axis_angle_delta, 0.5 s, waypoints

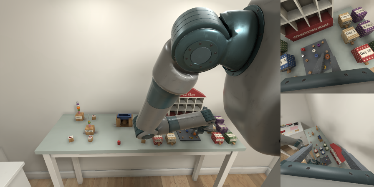R 541 -34 598, 23 73 -65, 91 -40 -13, 128. L 524 30 28, 53 -5 -84, -9 -100 0, 22. Base. Camera -265 318 662, 90 11 -43, 13 -99 4

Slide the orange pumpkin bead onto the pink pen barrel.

right position: 0.0 0.0 0.0; rotation: -0.98 -0.07 -0.21 0.1
left position: -0.1 0.2 7.3; rotation: 0.06 -0.55 0.83 0.3; gripper: 1.9
base: -0.1 0.0 0.0
